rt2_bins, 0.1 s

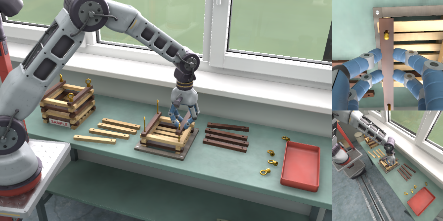R 815 333 830, 0 1 -100, -98 20 0, 12, tips 19 -14 146, 18 14 146, -18 14 145, -18 -14 145. Base. Camera 932 -828 1584, -13 85 -52, 99 16 0

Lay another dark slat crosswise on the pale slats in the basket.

0 128 128 121 128 128 128 255 128 128 128 128 128 128 128 128 128 128 128 128 128 128 128
